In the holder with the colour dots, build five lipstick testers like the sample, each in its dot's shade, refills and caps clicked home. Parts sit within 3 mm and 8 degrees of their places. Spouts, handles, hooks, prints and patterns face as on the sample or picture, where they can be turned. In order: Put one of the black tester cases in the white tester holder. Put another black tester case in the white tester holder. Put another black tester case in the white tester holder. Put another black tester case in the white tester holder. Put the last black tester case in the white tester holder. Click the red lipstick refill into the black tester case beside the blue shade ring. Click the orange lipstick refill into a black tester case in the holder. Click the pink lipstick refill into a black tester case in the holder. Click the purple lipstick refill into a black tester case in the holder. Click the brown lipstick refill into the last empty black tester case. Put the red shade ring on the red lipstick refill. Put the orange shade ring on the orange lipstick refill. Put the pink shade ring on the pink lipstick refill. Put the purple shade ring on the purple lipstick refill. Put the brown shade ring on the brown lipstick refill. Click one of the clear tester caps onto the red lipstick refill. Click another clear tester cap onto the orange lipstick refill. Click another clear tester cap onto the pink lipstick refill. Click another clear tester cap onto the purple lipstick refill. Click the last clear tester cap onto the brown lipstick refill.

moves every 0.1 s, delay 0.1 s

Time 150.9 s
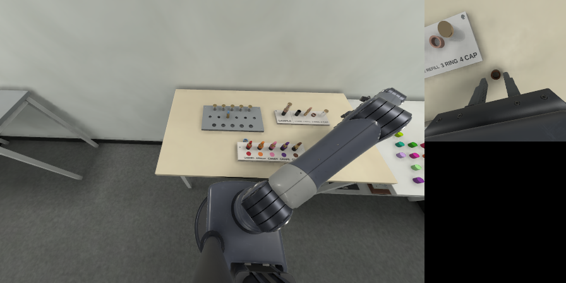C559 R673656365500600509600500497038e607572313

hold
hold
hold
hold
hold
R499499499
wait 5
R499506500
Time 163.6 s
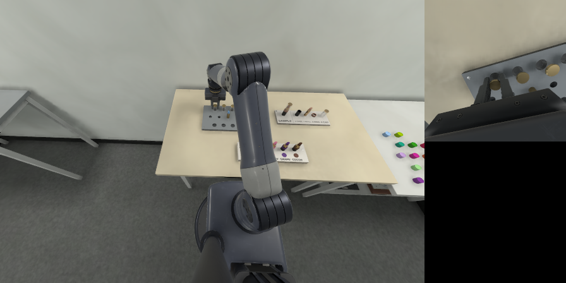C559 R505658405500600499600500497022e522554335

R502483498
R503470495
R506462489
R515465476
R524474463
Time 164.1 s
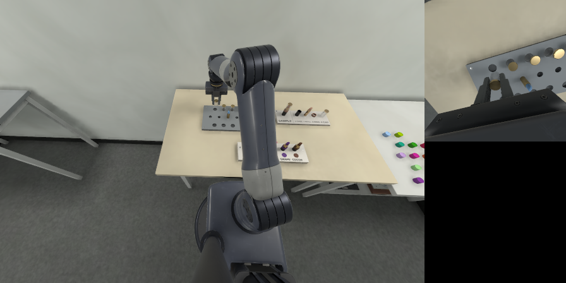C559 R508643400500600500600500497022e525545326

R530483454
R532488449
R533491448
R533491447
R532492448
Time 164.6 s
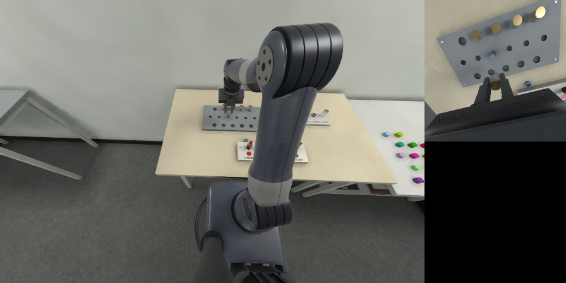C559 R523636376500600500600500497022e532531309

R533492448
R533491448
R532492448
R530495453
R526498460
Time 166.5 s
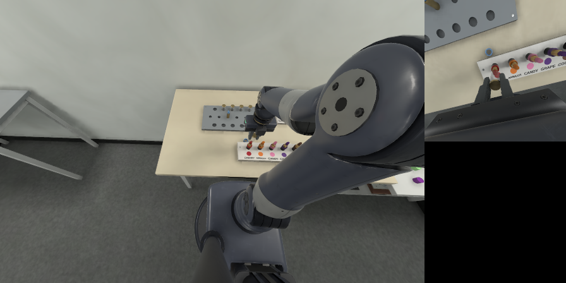C559 R547635339500600500600500497022e541520276

R500513500
R501515500
R501515500
R500515499
R500515500
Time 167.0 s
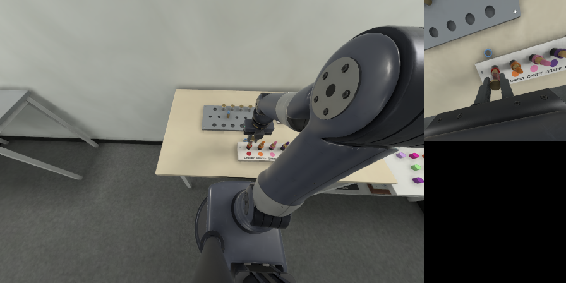C559 R547642338500600499600500497022e541521283

R500514500
R501512500
R501512499
R500513499
hold
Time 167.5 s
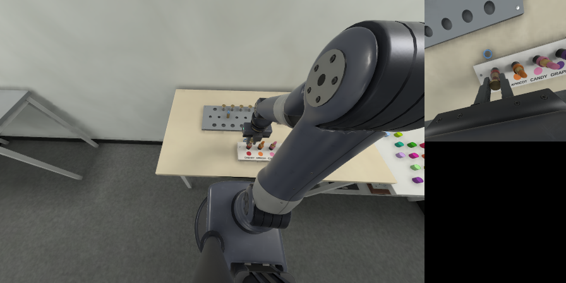C559 R547646339500600500600500497022e541522286

hold
R500504499
R500497499
R500495499
hold
R501498500
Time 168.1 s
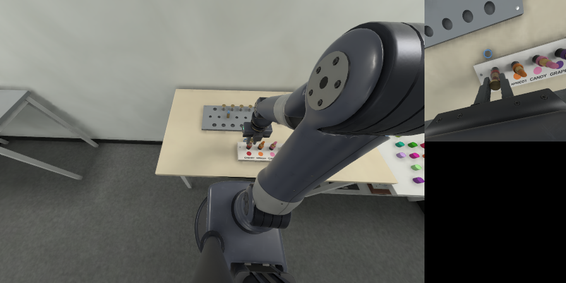C559 R546645338500600500600500497022e541521284

hold
hold
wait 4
R500503500
R500505500
hold
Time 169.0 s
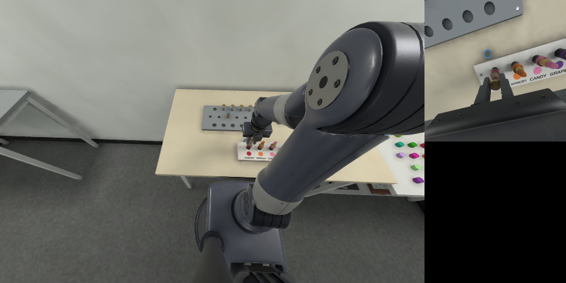C559 R546646338500600500600500497022e541522285

R501501499500500501515
hold
hold
R500500500
hold
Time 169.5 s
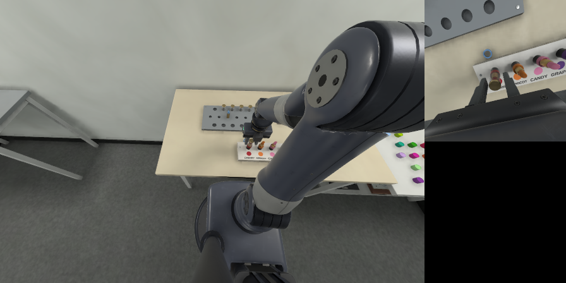C559 R547646338500600500600500497037e542522285

hold
R500493500
R500484500
R499471502
R498463506
R493468517
R487480531
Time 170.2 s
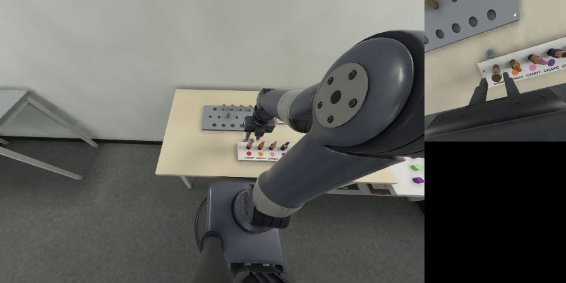C559 R546633341500600500600500497037e540520276

R481496544
R478507552500501500500
R477512555
R476512556
R475512556
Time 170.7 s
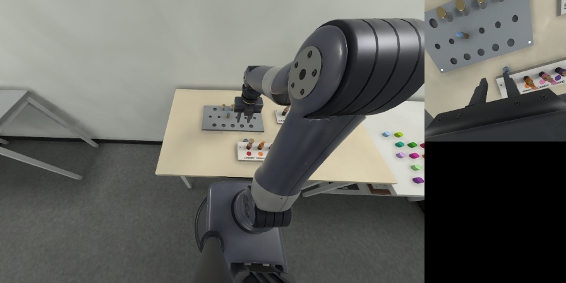C559 R534633366500600499600500496037e537526300

R475512556
R477512556
R478513554
R480518547
R484522538
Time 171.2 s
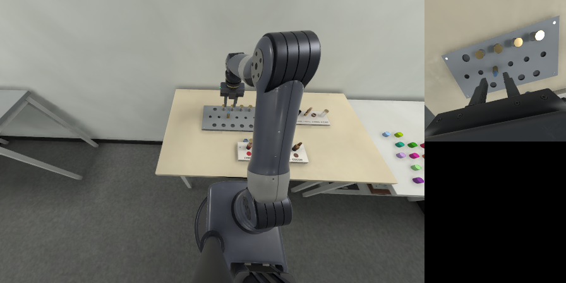C559 R522639394500600499600500496037e532539321

R490521523
R496516509
R500508501
hold
hold
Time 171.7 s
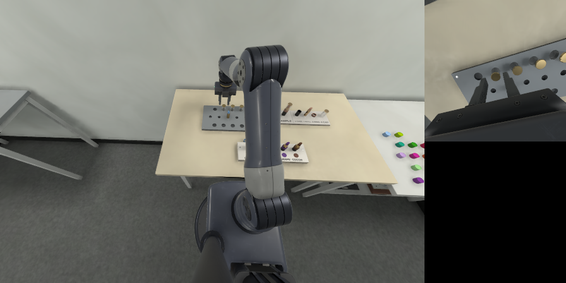C559 R517649405500600499600500496037e529549331

hold
hold
hold
R501498498
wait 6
R501503499
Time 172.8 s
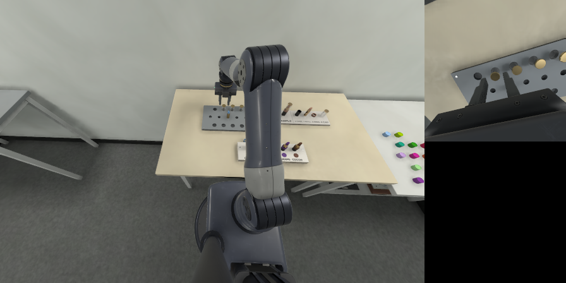C559 R518648404500600500600500496037e529548331

R501509499
R501515499
R500518499
R500515499
R501510499
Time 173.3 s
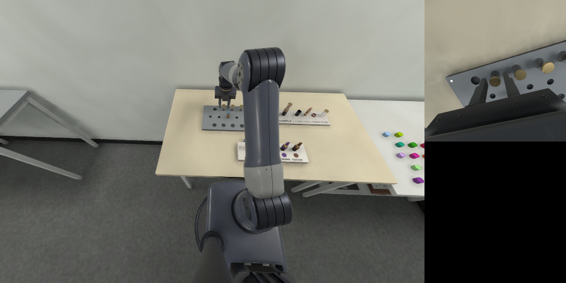C559 R518656404500600499600500496037e528552334

R501504499
hold
hold
R500499499500500500463
hold
hold
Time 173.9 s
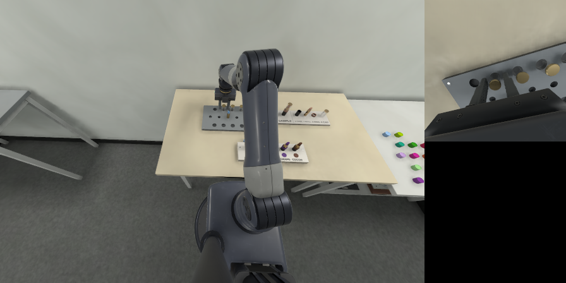C559 R518657405500600500600500496031e528552334

hold
hold
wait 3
R501493499
R501485498
R501473498
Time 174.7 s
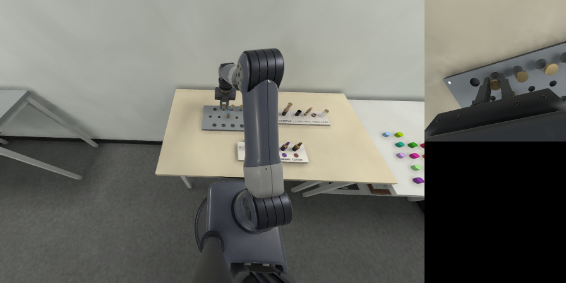C559 R518655404500600500600500496022e529551333

R502463496
R508461488
R515465478
R523475465
R528486456
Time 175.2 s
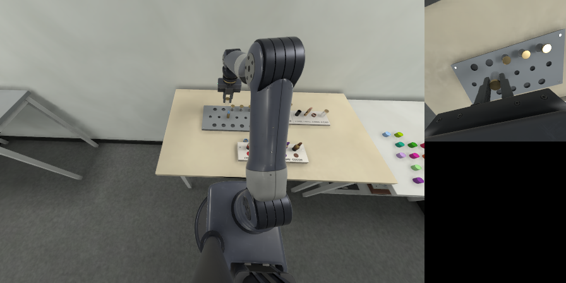C559 R524637395500600500600500496022e533538320

R531493452
R531495452
R532495451
R532494451
R531494451
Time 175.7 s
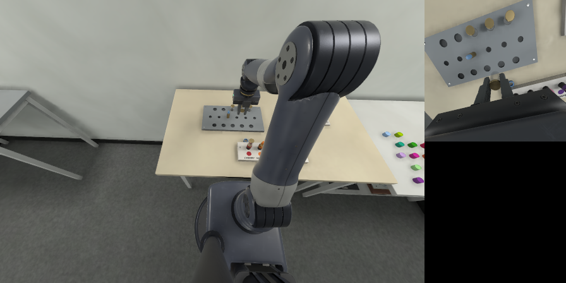C559 R540634369499600500600501496022e540526300

R531495451
R531495452
R531495453
R528498458
R523502465
